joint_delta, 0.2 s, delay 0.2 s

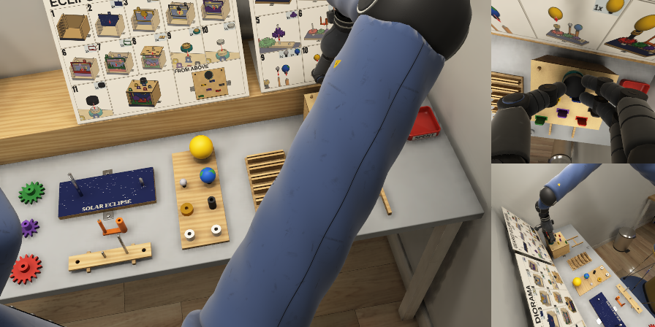R joints 124 10 -147 79 -45 41 -153, 931 -138 154, 0 0 -100, 67 -74 0, 22, tips 0 -22 176, 15 22 177, -15 22 178. Torso joints 554. Base. Camera 52 -385 1096, 50 30 -81, 44 -90 -6

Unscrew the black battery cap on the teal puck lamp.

R489512530491458493535502t500498501i500501501m500502500 B500500500
